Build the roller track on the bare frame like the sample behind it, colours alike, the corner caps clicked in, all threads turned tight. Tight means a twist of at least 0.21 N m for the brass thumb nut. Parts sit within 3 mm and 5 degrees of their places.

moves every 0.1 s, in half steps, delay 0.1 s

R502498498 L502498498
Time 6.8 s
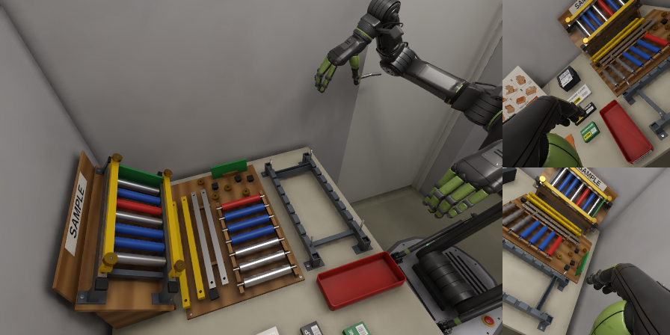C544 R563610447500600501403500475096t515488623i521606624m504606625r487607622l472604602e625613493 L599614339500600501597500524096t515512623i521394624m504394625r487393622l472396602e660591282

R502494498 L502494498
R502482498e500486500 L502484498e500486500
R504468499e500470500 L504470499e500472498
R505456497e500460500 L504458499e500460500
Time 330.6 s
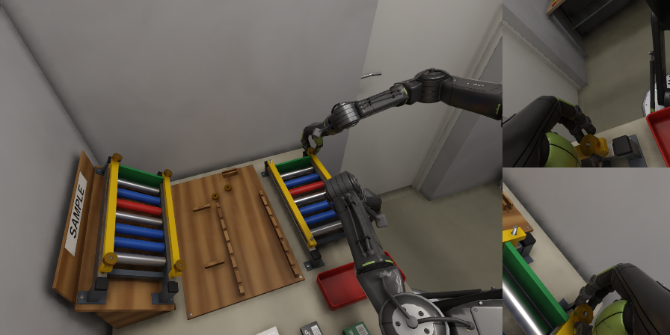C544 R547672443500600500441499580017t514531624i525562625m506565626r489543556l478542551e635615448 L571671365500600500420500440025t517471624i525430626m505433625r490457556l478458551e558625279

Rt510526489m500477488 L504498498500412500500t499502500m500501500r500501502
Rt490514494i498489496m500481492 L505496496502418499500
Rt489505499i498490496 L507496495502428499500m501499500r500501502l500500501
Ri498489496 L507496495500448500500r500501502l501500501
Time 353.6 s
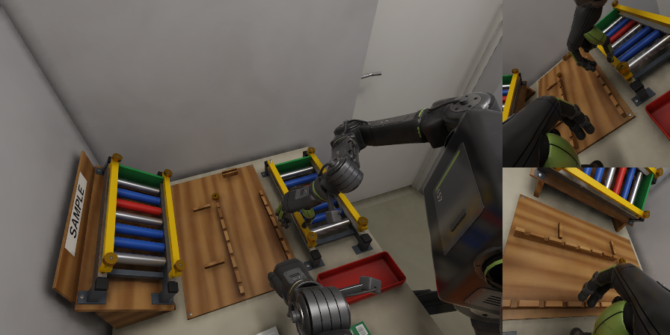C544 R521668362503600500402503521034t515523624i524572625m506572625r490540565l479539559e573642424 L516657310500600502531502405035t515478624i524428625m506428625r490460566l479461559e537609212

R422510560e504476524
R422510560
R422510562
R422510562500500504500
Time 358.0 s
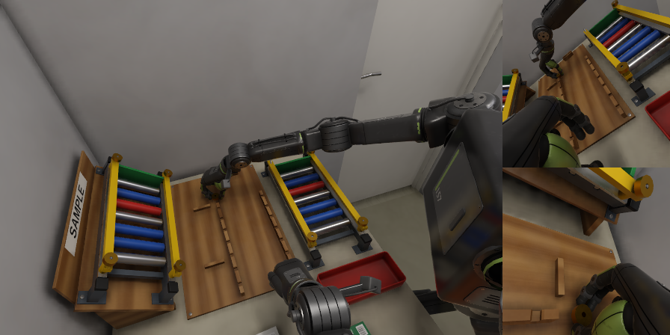C544 R457692409500600500402500521020t515529624i524564625m506564625r490541564l479539558e557631412 L516657310500600502531502405035t515478624i524428625m506428625r490460566l479461559e538608212

R513460505500496500500t502520493i498488496m500490496r500500497l501501498
R531448515500482500500t502519494l501501498
R560452526500462500500r500500497l500501498
R580460537500450500500l500500498
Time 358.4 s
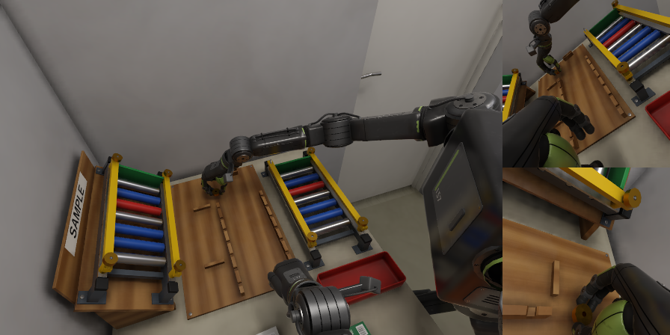C544 R460685410500600500401500515019t515530624i524564625m506564625r490541560l479540555e560630419 L516657310500600502531502405035t515478624i524428625m506428625r490460566l479461559e538608212

R585462539500444500500i498489497r500501497l500500498e569488579
R586462537499442498500
R583462536497442499500
R583462536497444499500r500501499l500501499
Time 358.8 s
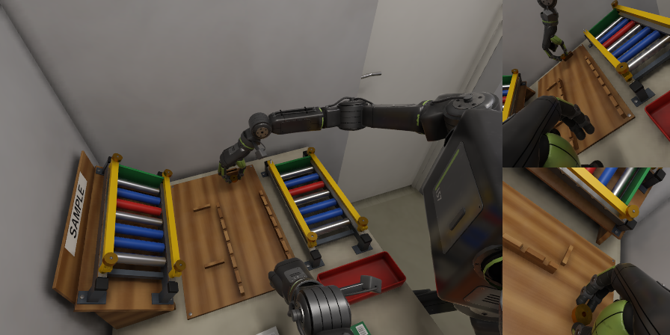C544 R478677418500600501403500475019t515530624i524564625m506563625r490541557l479540552e576628436 L516657311500600502531502405035t515478624i524428625m506428625r490460566l479461559e538608212

R583464536499444498500
R584464538500444500500
R584462538498444501500m500491497r499501499
R575474533497448499500
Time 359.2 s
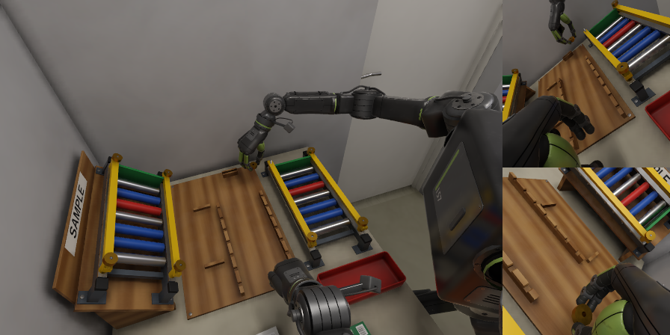C544 R495670427500600501422500438019t515530624i524564625m506563625r490542557l478541551e588625445 L516657310500600502531502405035t515478624i524428625m506428625r490460566l479461559e538608212

R561494526499456498500
R542506517499470498500
R520504506499486498500
hold
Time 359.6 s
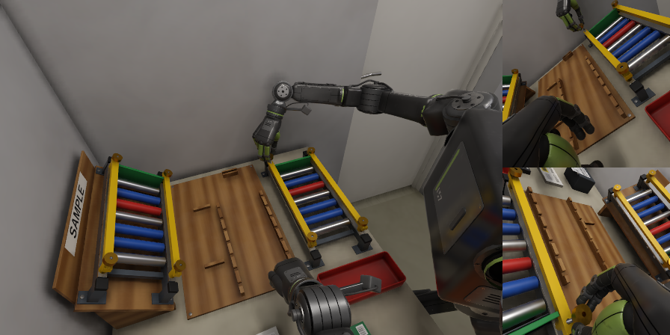C544 R509667432500600500445500416019t515530624i524564625m506564625r490543556l478541551e593624448 L516657311500600502531502405035t515478624i524428625m506428625r490460566l479461559e538608212

hold
R502496499
hold
R500498500
R500500500497500499500
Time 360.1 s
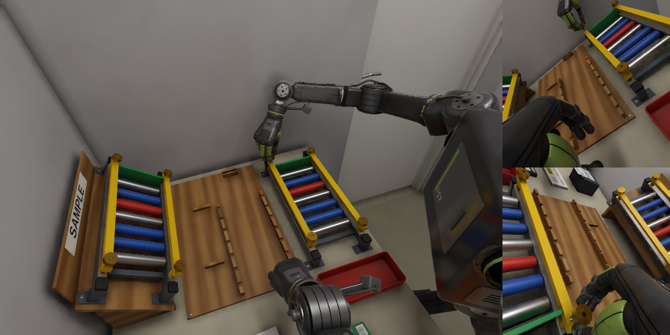C544 R509667433500600500447500415019t515530624i524564625m506564625r490543556l478541551e593624448 L516657310500600502531502405035t515478624i524428625m506428625r490460566l479461559e538608212

R500504500495500498500
R502510499
R502510499500500500500
hold
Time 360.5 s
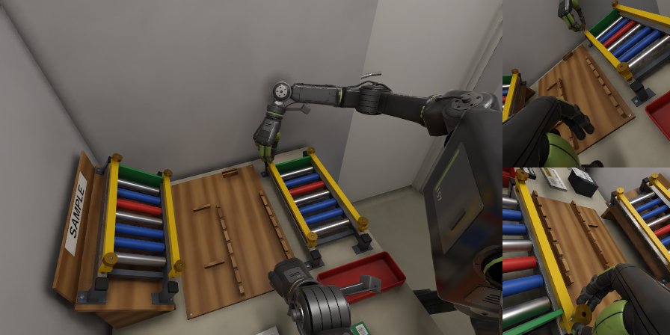C544 R509669433501600497447498415019t515530624i524564625m506564625r490543556l478541551e592624447 L516657311500600502531502405035t515478624i524428625m506428625r490460566l479461559e538608212

hold
R504498498
hold
hold
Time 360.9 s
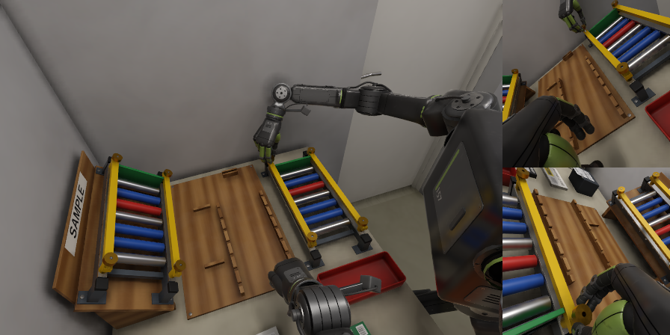C544 R509670433501600497447498415019t515530624i524564625m506564625r490543556l478541551e592625447 L516657311500600502531502405035t515478624i524428625m506428625r490460566l479461559e538608212

hold
hold
R501498497
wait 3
R502502499 L514500527500484500500t500497500i500502500m500501500
R502508499500502500500 L525502557498468501500t500491498i500505499m500504499r500500498l500499499
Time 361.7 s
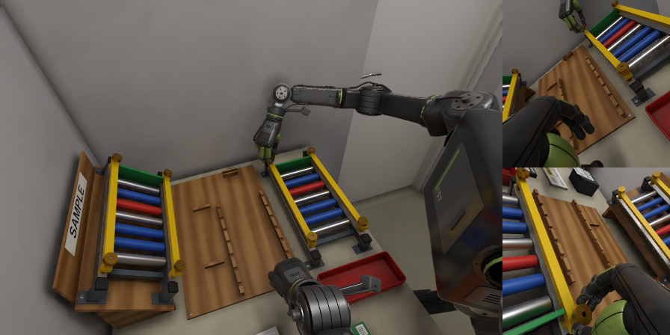C544 R509670432501600498447499415019t515530624i524564625m506564625r490543556l478541551e592625447 L516657311500600501533501406035t515478624i524428625m506428625r490460566l479461559e538608212

R502508499500512500500 L532504578498458501500t500496500i500502500m500501500r500500499l501500500
R502506499500526500500 L536502587500452500500t500502500i500499500r500500501l500500501
R503502501500554500500e547494519 L537500589500450500500m500499501r500500501
R502500499500580500500 L535500585500452500500
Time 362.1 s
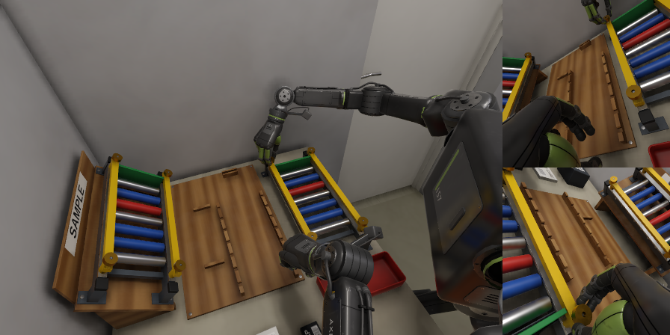C544 R509672433501600498435499424019t515529624i524564625m506563625r490543556l478541551e595625448 L523658328500600501561501421030t515474624i524430625m506430625r490460566l479461560e524619230

R504500498501586502500 L534502579500454500500
R504500498501584502500 L533502575500456500500e477532652
R503500497500582500500t504520493i498488496e525506502 L530506568498460501500e490518637
R503500497498582501500 L522514551498466501500e495502605
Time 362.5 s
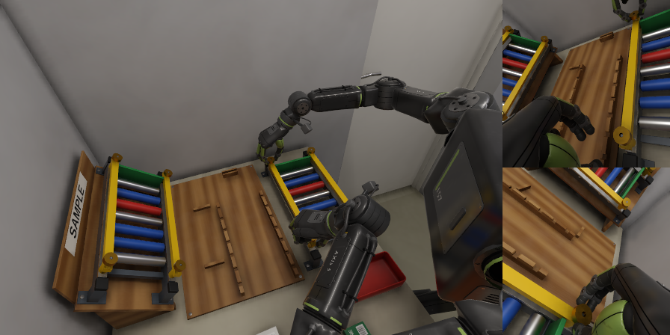C544 R509672433499600498403499478019t514530624i524564625m506563625r490543556l478541551e607623452 L530659346500600501584500446032t515477624i524429625m506430625r490460566l478461560e514629263

R503500497500582500500 L519522538500472500500e499492577
R502500495499588498500 L511518521500482500500e498490545
R500500496499598498500 Le501498517
R500500496500602500500
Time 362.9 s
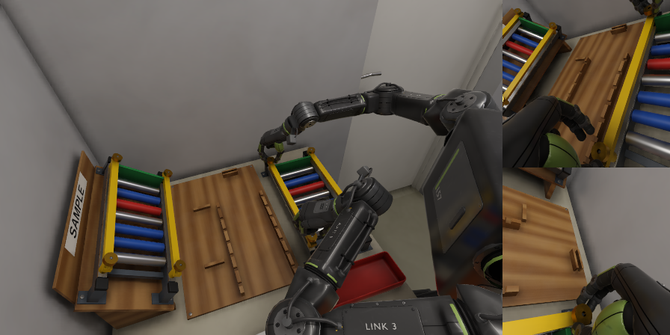C544 R509672433498600498409499541019t515530624i524564625m506563625r490543556l478541551e606627450 L533663354500600500593500462032t515477624i524429625m506430625r490460566l478461560e514629281

R500500496502602499500
R500500496501590497500
R500498496499574498500
R501498497499546498500
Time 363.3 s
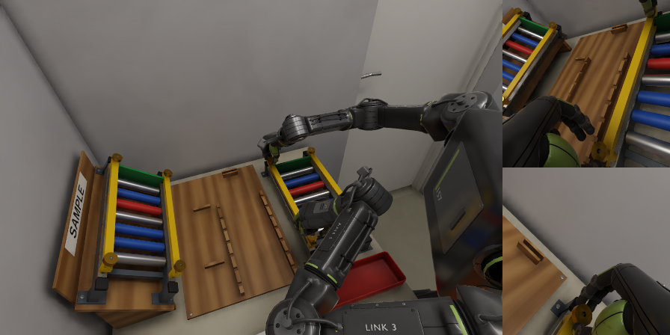C544 R509671432497600500457498590019t515530624i523564625m506563625r490543556l478541551e592636442 L533663353500600500592500462032t515477624i524429625m506430625r490460566l478461560e514629281

hold
hold
hold
hold
R500500496 L499498498
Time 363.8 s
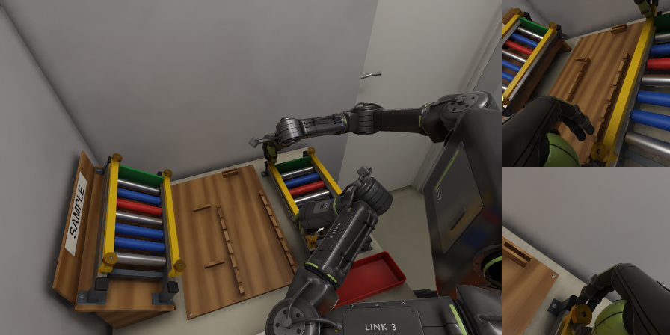C544 R509671432498600501470499595019t515530624i523564625m506563625r490543556l478541551e587637438 L533663353500600500592500462032t515477624i524429625m506430625r490460566l478461560e514629281

L497500499
L497500499
hold
hold
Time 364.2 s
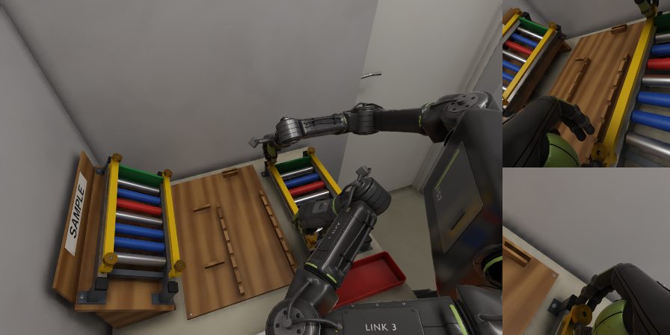C544 R509671432498600501470499595019t515530624i523564625m506563625r490543556l478541551e587637438 L533663354500600500592500462032t515477624i524429625m506430625r490460566l478461560e514629281

Rt504519494i499489496 Li500501500m500501500
R500498496499492498500t502509498i499495499m500496499 L501506497503508501500t500498500l501500499
R498498496498480496500t500499500i500501500m500501500 L502512495503520501500t500492499i500503500m500504499r500500498l501500498
R498498496498448496500t500498500i499502500m500502500 L502516495500544500500t500498500i500501500m500501500r499500500l501500500
R501498497499416498500t500497500i500503500m500503500e561470545 L500514496500566500500t500493499i500504499m500504499r500500499l500500499e489472429
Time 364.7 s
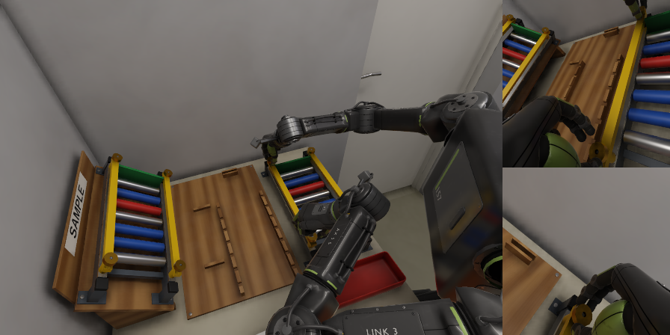C544 R509671432500600500459500591022t515528624i524565625m506564625r490543556l478541551e588637439 L533665354500600501587501452026t515472624i524431625m506432625r490460565l479461559e514629278

R503498497500404500500 L501512497500576500500t500503501i501500500m500499500r500500501l500500501e488462422
R504496498500402500500 L501512497502580499500i500500501
R502496499501402502500m500501500r500500501 L501510497502578499500i500499501m500498501
R502496499499406503500 L499508498502576499500
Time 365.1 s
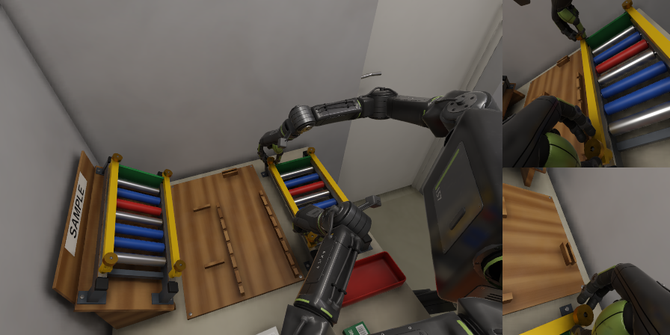C544 R509672432501600500409501541026t515526624i524568625m506567625r490543556l478541551e602630448 L532669353500600500547500412027t515474624i524432626m506432625r490460566l479461559e512622263

R502496499498410501500m500501500r500499502l500499502e519464518 L499506498500568500500
R501496502500414500500 L499504498500558500500
R501496502501418502500r500499504 L499502498502542499500
R500496500499418503500r500499504l501498503 L499500498502520499500
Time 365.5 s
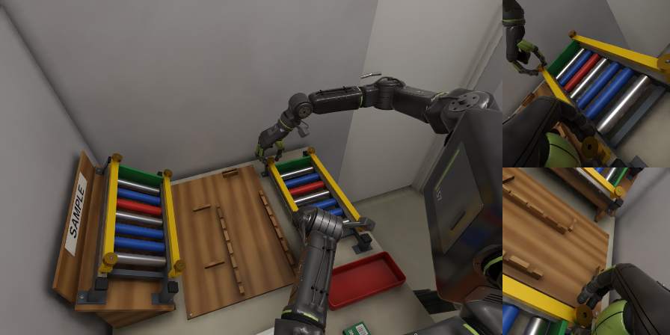C544 R509672432501600500403501475027t515526624i524568625m506568625r490542558l478541553e606623452 L532670354499600500501500400029t515475625i524432626m506431625r490460566l479461560e511615257

R502496499498420501500r500499504
R501496497500426500500r500499503l501498503
R500496496501438502500r500499503l500500502
R501496497501464502500r500500502
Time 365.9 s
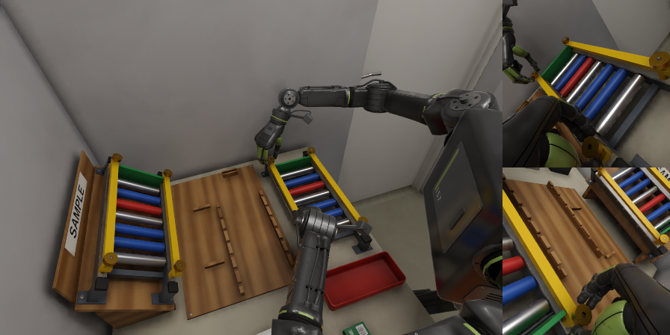C544 R509672432500600500432500426027t515526624i524568625m506568625r490540563l479538556e599624450 L532670354500600500496500400029t515475625i524432626m506431625r490460566l479461560e511613256

R503498497500488500500r500500502l500500502
Rl501500502
hold
Rt500499500i500495500m500495500r500500501 L503498497500502500500t500494500i500506500m500505500
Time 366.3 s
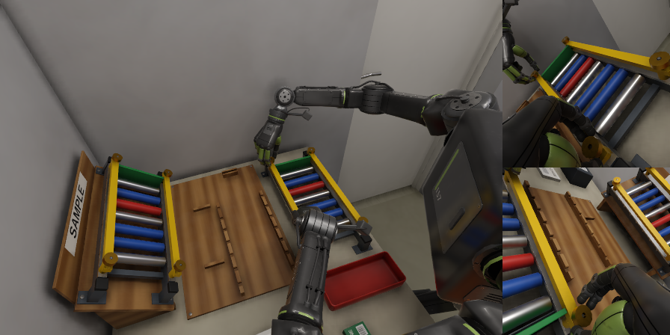C544 R509672432500600499440500420027t515525624i524568625m506568625r490540565l479538559e595624448 L532670354500600500496500400029t515475625i524432626m506431625r490460566l479461560e511613256

R502496499502508499500l500501501 L503498497500508500500
R502496499502520499500i500494500m500495500 L503498497500520500500t500494500i500507500m500506500e494478502
R502498499500542500500t500504499i500498499m500498499 L503500497500542500500t500497499i500503499m500501499
R502498499500560500500t501517496i499493497m500493496r500500498l500500498 L501500497500562500500t501483495i498510497m499507497r500500498l500500498
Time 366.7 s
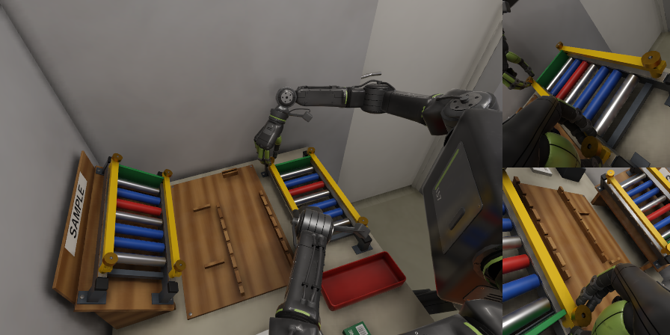C544 R509671432501600500432500427024t515525624i524563626m506564626r490540566l479539560e597624449 L533670353500600500484500401022t515472625i524435627m506436626r490460566l479461560e510611257

R504498498500568500500t503530490i498487495m499487494r500500497 L501500497500570500500t503471489i497517494m499513494r500500497
R502496499501574502500t504536485i497482493m499482491l501500497 L502498499500578500500t504466485i497520492m499516493l501500497e493496538
R501496497501578502500t504534485r500500497l501501497 L502498499502582499500i497521492m500514493r500500497l501499497
R501496497500580500500t504534485i496481493m499480491r500500497 L502496499502584499500t502475490i497516494m500509496r500500497
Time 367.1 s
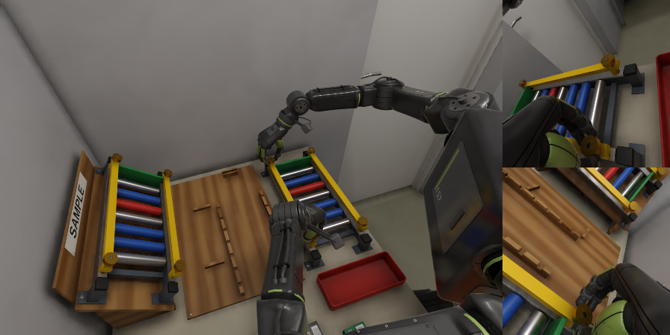C544 R509672432500600500404501472018t515530623i524562625m506564625r490540563l479539557e605623452 L532671354500600500435500424018t515469624i524436626m506438625r490460563l479461557e509608262

R501496497500582500500l500500498 L503496497500586500500t502478492i497515495m500508497l501499498e498510566
R501496497500586500500r500500497l500500498 L503496497501590502500t502480493i498514495m500507497r500500497l500500498
R502496499500594500500m501481491l500500498 L501496497501596502500l500500498
R502496499500598500500t503533485m501482491r500501497l500501498 L501496497501600502500t502481494i498513496r500499497l500500498e510498594
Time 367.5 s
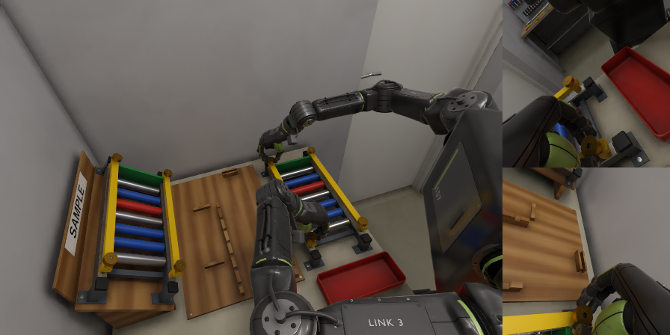C544 R509672432501600500403501526017t515530624i522562625m504563625r490540560l479540554e605625451 L533670354500600500404500472018t515470624i524435626m506438625r490460560l479460554e508611277

R501496497502600499500t503532486i498481493m501482492l500501498 L503496497500602500500t502482494l500499498
R501496497502594499500t502531487i498482493m500483492r500501498l500501498 L501496497498598501500e519488583
R503496497500580500500r500501498 L501496497499582503500t502481494i498514496r500499499l500499499
R503496497500560500500t502529488i498484494l500501499 L501496497501558502500t503479492i497515495m499509496l500499499
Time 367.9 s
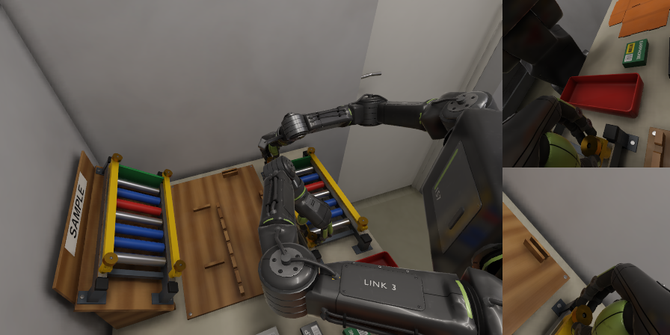C544 R508671432500600500452500587018t515530624i523562625m505563625r490541557l478541552e592633443 L533670354500600500414500552019t515469624i524435626m507437625r490459557l478459552e511610296

R503496497502530499500m500484493r500502499 L500496496500530500500t503475490i497518494m499511495r500499499
Rt501528489 Lt503472489i497519493m499512495r499499499
Rt501527489i498485494 Lt504469487i497521492m500514494r499499499
Rm501485493
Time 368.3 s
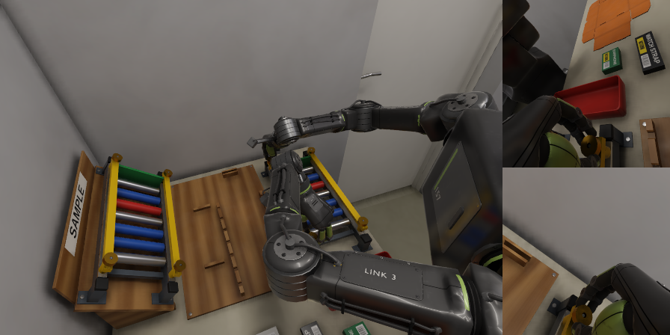C544 R509671432500600501470499595018t515530624i523562625m505563625r490543556l478542551e586635439 L533671354500600500427500568018t514469624i525435626m506437625r490458556l478458551e513609301

R503496497499496498500t500517495i499491497m501491496 L499496498501496502500t503481493i498512496m500508496
R503496497499490498500t500503500i499498500m500498500 L498496496501488502500t501497499i500502499m499501499
R501498497500470500500t500498500i499502500m499501500 L498496496501470502500t500502500i500498500m499498500e493498479
R503498497500436500500t500497500i499504500m499503500 L500498496501434502500t500504500i499496500m499497500
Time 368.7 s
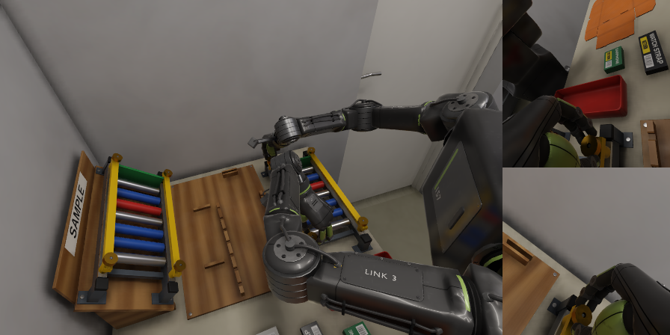C544 R509671432500600500465500594020t515528624i524563626m505564626r490543556l478542551e586635439 L533670354500600500423500563020t514470624i525435626m506436625r490458556l478458551e513610301

R504498498500412500500t500496499m499504499 L500498496502406499500t501504500i499496500m500497500e480508430
R502498499500402500500i500502500 L500500496502396499500
R501498497498400501500i500501500 L501498497502396499500
R503496497498402501500i500501500r500499501l500499501 L501498497502398499500r500501502l500501501e491504410
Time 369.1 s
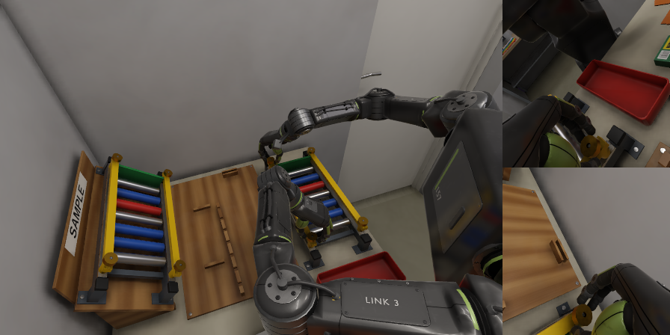C544 R509672432501600501415500553028t515525623i523567626m504568625r490543556l478542551e599630447 L533670354499600500400499501028t514474624i524430626m506433625r490458556l478458551e509610287

R502494499498406501500t500501501i500501500m501500501r500500503l500500502 L500498496502402499500l500500503
R501494502498412501500m502500500r500499504l501498505e513468514 L502498495502408499500i500501499r500502506l500501503e499488422
R501496502499418503500r500497504l500499503 L503498497502414499500r500501504l501502506
R500496500499426503500r500498506l501498505 L501498497502422499500i500501500e500460454
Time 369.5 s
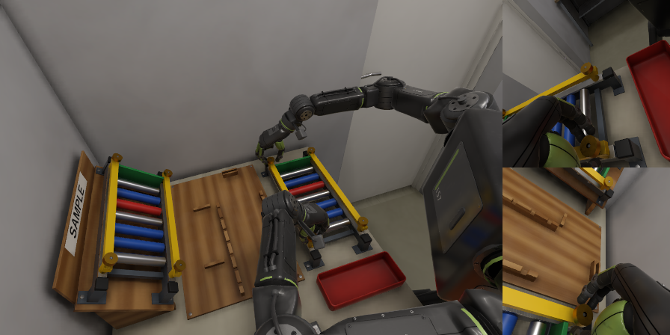C544 R509672432502600500401502487028t515525624i523568626m505568625r490542559l478541554e607623452 L533670353499600500424499435028t514474624i524431625m506432625r490460560l478459554e508610268

R500496500501432502500 L501500497502428499500m501499500r500500502l500500503
R500496500501434502500l501499503 L501498497500432500500r500500502l500500502
R501498497500436500500r500500502l500500502 L505498496499434498500r500500502e504500483
R501496497500436500500 L503498497501436497500r500500502
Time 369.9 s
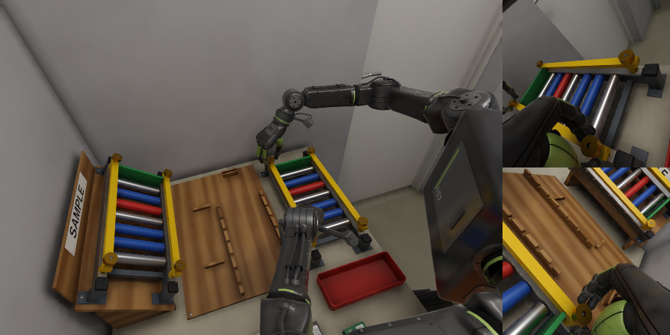C544 R509672433500600500420501439028t516525624i523568626m506568625r490540564l479539558e602622451 L532671353499600500468499405028t514474624i524432626m507432625r490460563l478461558e508602261

R500496496500452500500 L502498499502452499500r500500502l501500501
R500496496500478500500 L500496500501478502500r500500502
L502496499501494502500
hold
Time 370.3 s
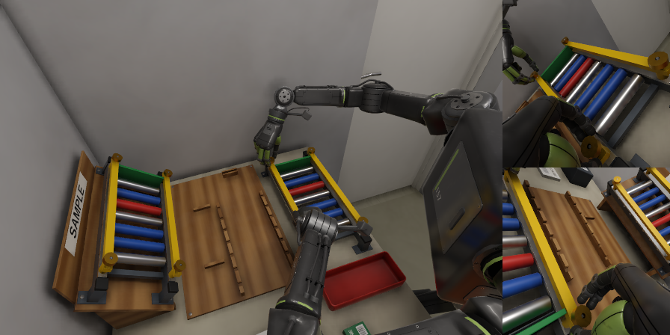C544 R509671432501600500440500420028t516525624i523568626m506568625r490540566l478539559e595623449 L532670353500600500496500400028t514474624i524432626m507431625r490460566l479461560e509606258

L501500497
hold
hold
hold
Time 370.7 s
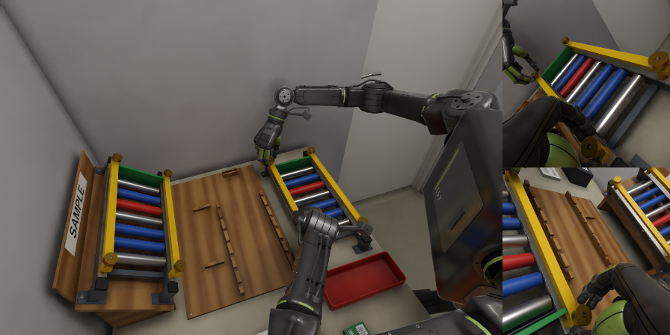C544 R509672432501600500440500420028t516525624i523568626m506568625r490540566l478539559e595623449 L532671353499600501496501400028t514474624i524432626m507431625r490460566l479461560e509606258

hold
R502498499500508500500t499505500i500495500m500496500 L503498497500508500500t501496500i500506500m500505500
R502498499501518502500 L503498497499518498500
R503496497501536502500t500505500i500494500m500496500 L501498497499536498500i500506499m500505500e494460516
R503496497500552500500t500499500i500500499m500496500 L501500497500554500500t500501500i499503499m500501500
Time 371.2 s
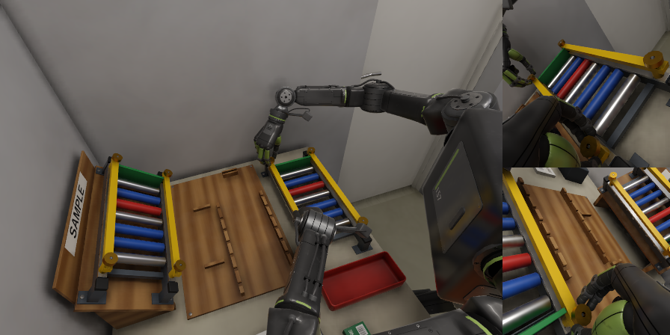C544 R509672433500600500435500424023t515528625i523565626m506565625r490540566l478539559e597623449 L533671353500600500490500401023t515472624i524434626m507434625r490460566l479461560e509604258

R501498497500558500500t502507498i500495498m500498499 L501498497501560502500t501487496i498508497m499507497r500500499l500500499
R501498497500564500500t503522493i498488496m500491496r500501498l500500498 L501498497500566500500t502472490i497515495m499513494r500500497l500500497e497510528
R503498497500570500500t505532488i498483495m500487494r500500497l501500497 L501498497500574500500t503464484i497519493m499517492
R503496497500574500500t504528490i498485496m500489495 L501496497502578499500t502466485r500500497l501500497
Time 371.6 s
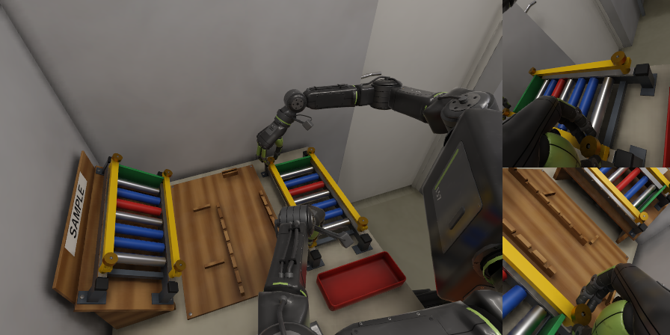C544 R509672433501600501409501458020t514529624i524564625m506563625r490540565l478539559e605622452 L533671353500600499448499414020t516470624i524436625m506436625r490460565l479461559e508600263

R500496496498576501500t505528489i497484495m499488495r500500497l501501497 L502496499502582499500t502466484i497520493m499517492r500500497l501499498e499528553
R500496496498580501500t507531487i496482494m499486494r500500497 L502496499500584500500t501473489i498516495m499514494l501499498
R502498495500588500500t508534485i496482493m499485493l500500498 L502496499500590500500t501477491i498514495m500512495r500500497l500500498
R500498496500596500500i497481493r500500497l500500498 L504496498500598500500t501473489i497516494m501513494l500500498e509508590
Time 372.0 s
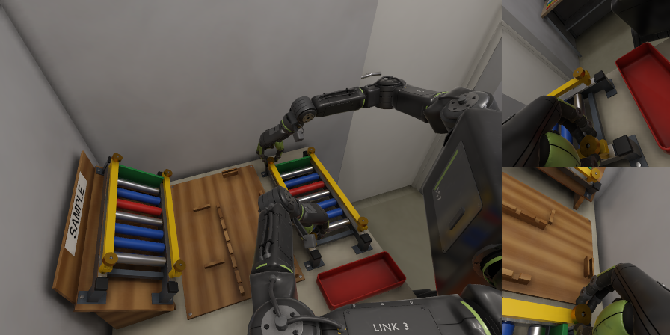C544 R509672433500600500400500506018t512530624i524563626m506563625r491540562l479540556e607623452 L533671353500600500412500453018t516469624i524436625m505436625r490460561l479460556e508607274

R500496496500600500500t507532486i498481493m499486494l500500498 L504496498501604502500t502470487i496517493m500514493r500499497l500500498
R498496496500600500500t507531487i498482493m500487494r499501497l500501498 L501496497501604502500t503467485i496518493m500515493l500499498e518490590
R498496496502590499500t506529488i498483494m500488495l500501498 L501496497500592500500r500499498l500499498
R498496496501576497500t506528489i497485494m500490495 L502496499500578500500r500499498
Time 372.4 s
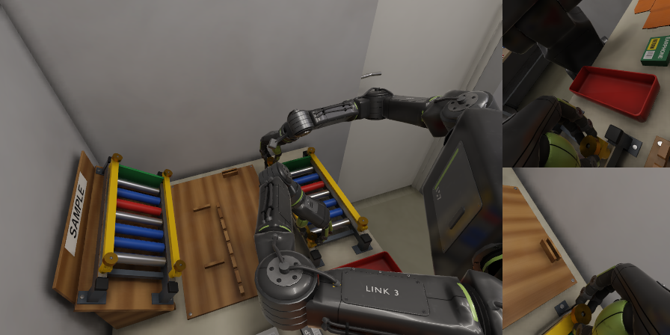C544 R509672433499600500436500577017t513530624i524563626m506562624r490540558l479540553e596630446 L533671354500600500406500534018t514469623i524437625m505437625r490459558l478460553e510607293

R498496496499552498500t507526490i497486495r500501499l500501499 L501496497501552502500l500499499
Rt507525491m499490496 L501496497501522502500
R500496496502506499500i498487495m500491496r500502499 Lt504469486i496517494r500498499
Rt507526490i498486495
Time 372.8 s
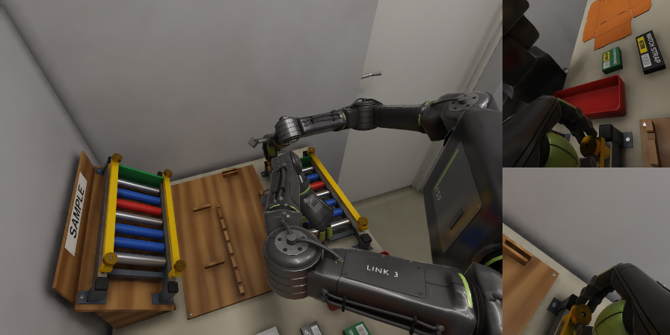C544 R509671433499600500469500595018t513530624i523563625m506562624r490541557l478542551e587634440 L533671354501600500426500568018t514469623i525437625m506437625r490458556l478458551e513607302

R498496496499500498500m500490496 Lt504470487m499514493
Rt506528489i498484494m499489495
Rt506530488i498483494m499488495 L501494497
Rt507530488 L502492499
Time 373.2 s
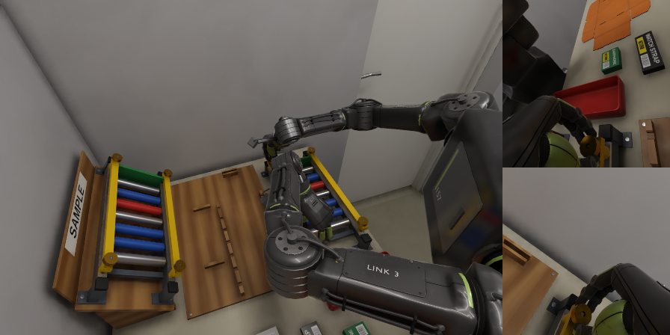C544 R509671432500600500470500595018t514530624i524563625m505562625r490543556l478542551e586634440 L533671354500600500426500568018t514469623i524437625m506437625r490457556l478458551e513607302

hold
hold
R498496496500492500500t505521493i498488497m500492497 L504492498500492500500t503479493i498512496m500510496e498490496
R499496498500478500500t501506498i499497499m500498499 L501494497500478500500t501494498i499504499m500503499
R499496498499448498500t500499500i500501500m500501500 L501494497500446500500t500501500i500499500m500499500
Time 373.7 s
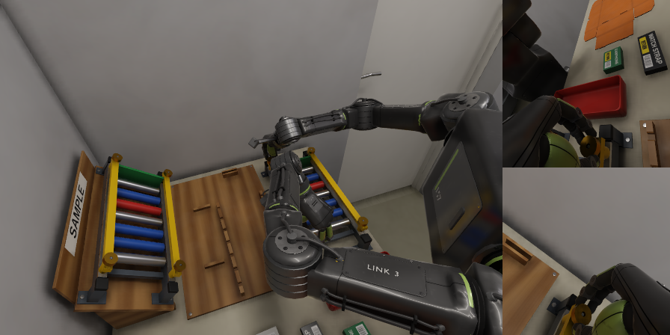C544 R509671433500600501466499594018t514530624i525563626m505562625r490543556l478542551e587634440 L533671354500600500423500564019t514470624i524436626m505436625r490457556l478458551e513606302

R499498498499418498500t500497500i500503500m500504500 L501494497500414500500t500503500i500496500m500497500e481506436
R501498497500402500500t500497500i500505500m500505500 L501496497502400499500t500503500i500496500m500496500
R504498498500400500500 L500498496500398500500m500497500
R504496498499402498500m500501500 L502500495500398500500t500502500m500499500r500501501l500501501e488496407
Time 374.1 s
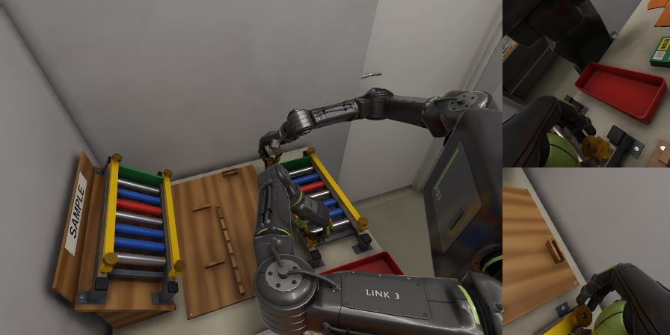C544 R509672432500600501418500557026t514526624i524567626m505567625r490543556l478542551e598629447 L533670354500600500400500506026t514473624i524432626m505432625r490457556l478458551e509607289

R504498498499404498500t500499500r500499501l500499501e536462522 L502500495500402500500t501502500i499500500r500501502l500500502
R502498499498412501500r500500503l501498502 L500498496500408500500l500500503
R501496502499418503500t501500500m501501500r500499504l501498503 L500500496500414500500m501500500r500502506l500500503
R502498499498426501500r500497504l501499505 L501500497502422499500t501500501r500501504l501502505e501464452
